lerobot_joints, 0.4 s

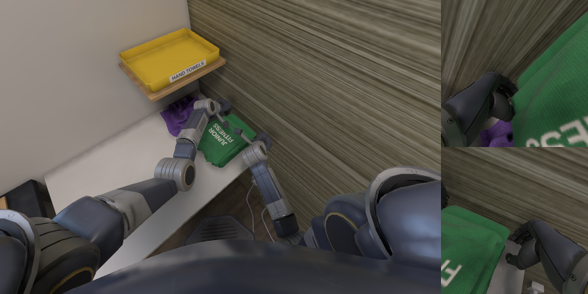R joints -2 -4 -11 98 -39 -61 82, 481 -213 853, 35 9 -93, 57 -81 14, 31, tips 15 24 124, 21 70 125, 4 70 125, -12 70 122, -28 72 109. L joints -28 50 17 30 8 -35 -51, 670 -81 852, 29 5 -96, -60 79 -14, 30, tips 15 -24 125, 21 -69 126, 4 -69 125, -12 -70 122, -28 -72 109. Torso joints 665. Base. Head -6 60. Camera 100 -8 1509, 49 -5 -87, -11 -99 0
{"right_j1.pos": -2.4, "right_j2.pos": -4.3, "right_j3.pos": -10.8, "right_j4.pos": 97.6, "right_j5.pos": -39.2, "right_j6.pos": -61.3, "right_j7.pos": 82.2, "right_grip.pos": 33, "right_thumb_x.pos": 15.1, "right_thumb_y.pos": 23.6, "right_thumb_z.pos": 124.1, "right_index_x.pos": 21.1, "right_index_y.pos": 70.0, "right_index_z.pos": 125.4, "right_middle_x.pos": 4.0, "right_middle_y.pos": 69.8, "right_middle_z.pos": 125.3, "right_ring_x.pos": -12.0, "right_ring_y.pos": 70.1, "right_ring_z.pos": 121.5, "right_little_x.pos": -27.7, "right_little_y.pos": 71.8, "right_little_z.pos": 108.8, "left_j1.pos": -28.1, "left_j2.pos": 49.9, "left_j3.pos": 17.5, "left_j4.pos": 30.2, "left_j5.pos": 8.5, "left_j6.pos": -35.2, "left_j7.pos": -50.8, "left_grip.pos": 32, "left_thumb_x.pos": 14.8, "left_thumb_y.pos": -24.0, "left_thumb_z.pos": 124.8, "left_index_x.pos": 20.8, "left_index_y.pos": -69.4, "left_index_z.pos": 125.6, "left_middle_x.pos": 4.0, "left_middle_y.pos": -69.5, "left_middle_z.pos": 125.0, "left_ring_x.pos": -12.5, "left_ring_y.pos": -70.1, "left_ring_z.pos": 121.8, "left_little_x.pos": -27.6, "left_little_y.pos": -72.1, "left_little_z.pos": 108.9, "t1.pos": 665.1, "forward.pos": 0.0, "left.pos": 0.0, "turn_left.pos": 0.0, "pan.pos": -6.1, "tilt.pos": 60.0}

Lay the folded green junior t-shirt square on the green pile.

{"right_j1.pos": -2.5, "right_j2.pos": -3.8, "right_j3.pos": -10.9, "right_j4.pos": 97.0, "right_j5.pos": -39.3, "right_j6.pos": -61.3, "right_j7.pos": 82.6, "right_grip.pos": 32, "right_thumb_x.pos": 15.2, "right_thumb_y.pos": 23.9, "right_thumb_z.pos": 124.0, "right_index_x.pos": 21.2, "right_index_y.pos": 69.8, "right_index_z.pos": 125.3, "right_middle_x.pos": 3.8, "right_middle_y.pos": 70.6, "right_middle_z.pos": 124.5, "right_ring_x.pos": -12.1, "right_ring_y.pos": 70.4, "right_ring_z.pos": 121.6, "right_little_x.pos": -27.7, "right_little_y.pos": 71.6, "right_little_z.pos": 108.8, "left_j1.pos": -28.6, "left_j2.pos": 49.3, "left_j3.pos": 17.4, "left_j4.pos": 31.1, "left_j5.pos": 8.2, "left_j6.pos": -35.4, "left_j7.pos": -50.2, "left_grip.pos": 32, "left_thumb_x.pos": 14.9, "left_thumb_y.pos": -23.9, "left_thumb_z.pos": 124.8, "left_index_x.pos": 21.0, "left_index_y.pos": -69.8, "left_index_z.pos": 124.9, "left_middle_x.pos": 4.0, "left_middle_y.pos": -69.4, "left_middle_z.pos": 125.1, "left_ring_x.pos": -12.5, "left_ring_y.pos": -70.3, "left_ring_z.pos": 121.9, "left_little_x.pos": -27.4, "left_little_y.pos": -71.5, "left_little_z.pos": 108.7, "t1.pos": 665.1, "forward.pos": 0.0, "left.pos": 0.0, "turn_left.pos": 0.0, "pan.pos": -6.1, "tilt.pos": 60.0}
